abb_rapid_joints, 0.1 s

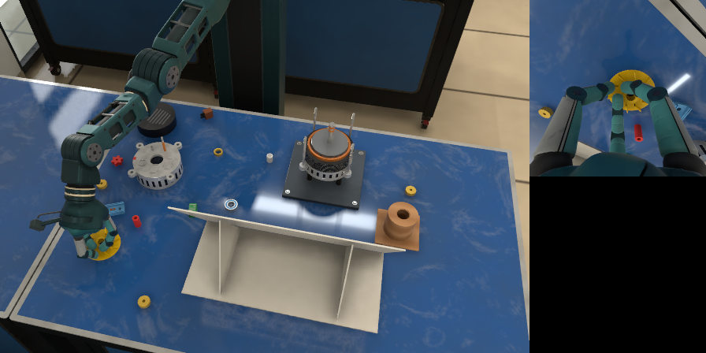R joints 13 69 26 17 -52 156, 756 -127 24, 11 1 -99, -99 -9 -12, 11, tips 0 -14 152, 12 7 152, -11 6 152. Torso joints 510. Base. Camera 1214 387 981, -61 -16 -78, -24 97 -1
MoveAbsJ [13.2,69.1,26.3,17.2,-51.6,156.1], vmax, fine, tool0;
g_MoveTo 10.7;
Set_thumb [0.0,-13.9,152.3];
Set_index [12.2,7.0,152.4];
Set_middle [-11.2,6.5,151.9];
Set_torso [510.0];
Set_base [0.0,0.0,0.0];

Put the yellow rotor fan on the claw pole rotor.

MoveAbsJ [12.7,68.8,27.8,14.8,-55.5,158.0], vmax, fine, tool0;
g_MoveTo 12.0;
Set_thumb [0.0,-14.0,152.3];
Set_index [12.6,6.8,152.0];
Set_middle [-12.9,7.0,152.2];
